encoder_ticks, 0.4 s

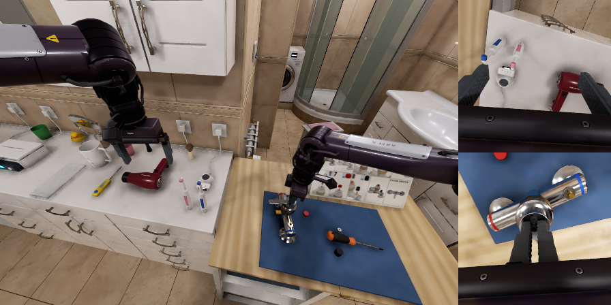R joints 97 45 -113 92 -72 5 69, 511 -247 162, 0 0 -100, -93 37 0, 7. L joints 144 35 -133 101 -76 39 144, 486 225 401, 0 0 -100, 0 100 0, 110. Torso joints 833. Base. Camera 141 -1 731, 75 0 -66, 0 -100 0
3154,2556,763,3092,1232,2100,2831,7,3683,2451,537,3196,1181,2494,3685,110,833,0,0,2048

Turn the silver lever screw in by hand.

3146,2559,778,3094,1220,2091,3396,0,3685,2450,537,3195,1179,2496,3684,110,832,0,0,2048
